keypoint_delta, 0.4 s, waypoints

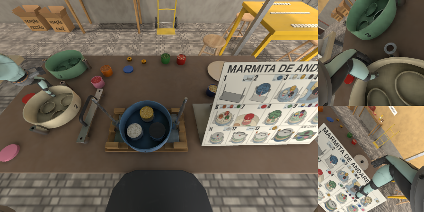R 410 98 180, 0 100 -1, -17 1 99, 81, tips 13 -10 103, 18 89 104, 3 90 105. L -519 419 317, 18 96 -23, 57 -29 -76, 17, tips 13 -25 104, 18 -54 105, 3 -54 105. Base. Head 0 43. Camera 435, 0 86 51, 100 0 0

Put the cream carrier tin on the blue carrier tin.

R500500500500500500500500500t500500500i500500500m500500500 L500500500495502508506496493t500496500i500505500m500505500
